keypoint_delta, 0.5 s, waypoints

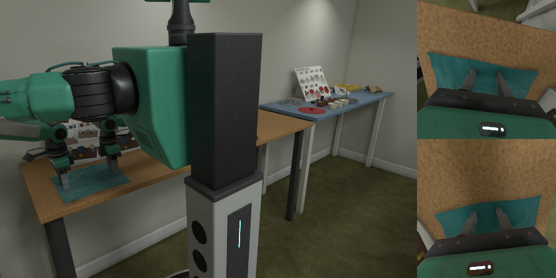R -400 510 1002, 1 100 0, 64 -1 -77, 46. L -545 510 884, 0 100 0, -64 0 77, 46. Base. Camera 523, 0 35 94, 100 1 0

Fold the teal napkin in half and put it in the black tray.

R500502500503499495496499505 L500503500504500496497499503 B500500500
